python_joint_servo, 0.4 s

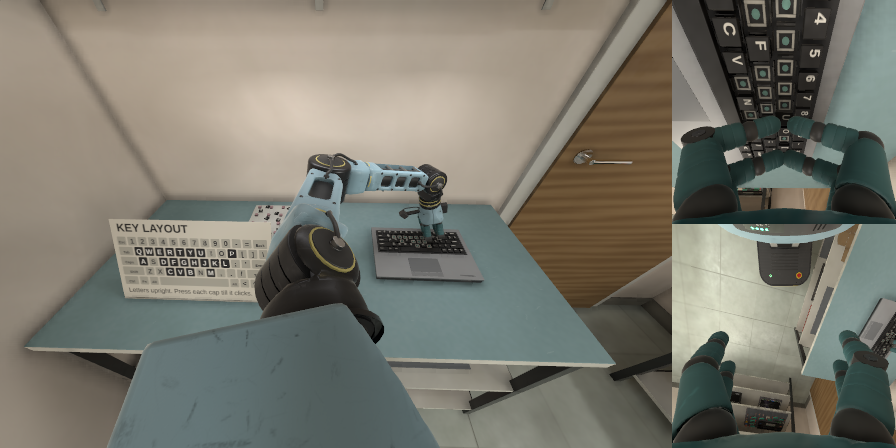R joints 144 19 -89 95 143 -101 -7, 285 -6 1236, 0 0 -100, 0 100 0, 112, tips 19 -66 131, 19 66 131, -19 66 131, -19 -66 131. L joints 53 78 -64 75 -88 63 69, 497 533 838, 27 -8 -96, 26 97 -1, 5, tips 19 10 109, 19 -11 110, -19 -6 108, -19 6 108. Torso joints 669. Base. Head 77 42. Camera 71 84 1375, 16 72 -68, 98 -22 0
right.servo_j([2.512, 0.327, -1.557, 1.661, 2.502, -1.770, -0.130])
right.gripper.move(0.112)
right.move_thumb(0.019, -0.066, 0.131)
right.move_index(0.019, 0.066, 0.131)
right.move_middle(-0.019, 0.066, 0.131)
right.move_ring(-0.019, -0.066, 0.131)
left.servo_j([0.920, 1.364, -1.118, 1.312, -1.538, 1.092, 1.198])
left.gripper.move(0.005)
left.move_thumb(0.019, 0.010, 0.109)
left.move_index(0.019, -0.011, 0.110)
left.move_middle(-0.019, -0.006, 0.108)
left.move_ring(-0.019, 0.006, 0.108)
torso.move(0.669)
base.move(0.000, 0.000, 0.000)
head.move(1.350, 0.740)

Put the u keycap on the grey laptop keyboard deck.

left.servo_j([0.916, 1.362, -1.122, 1.313, -1.547, 1.084, 1.205])
left.gripper.move(0.000)
left.move_thumb(0.019, 0.008, 0.108)
left.move_index(0.019, -0.008, 0.107)
left.move_middle(-0.019, -0.007, 0.108)
left.move_ring(-0.019, 0.007, 0.108)
head.move(1.348, 0.740)
